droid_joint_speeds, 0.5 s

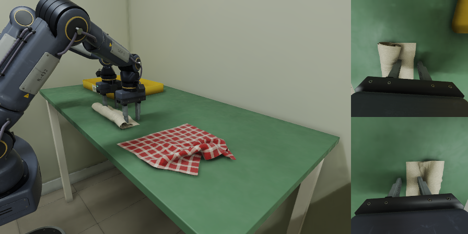R joints -12 40 7 83 -26 66 -61, 522 -109 14, 0 0 -100, -100 0 0, 43. L joints -21 42 -4 81 -18 65 -62, 522 80 13, 0 0 -100, 100 0 0, 43. Torso joints 413. Base. Camera 103 -838 340, 63 69 -36, 75 -66 3

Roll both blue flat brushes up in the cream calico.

[0.01, 0.00, 0.00, 0.00, 0.01, -0.01, 0.00, 1.00, 0.00, 0.00, 0.00, 0.00, 0.00, 0.00, 0.01, 0.99, 0.000, 0.000, 0.000, 0.000]
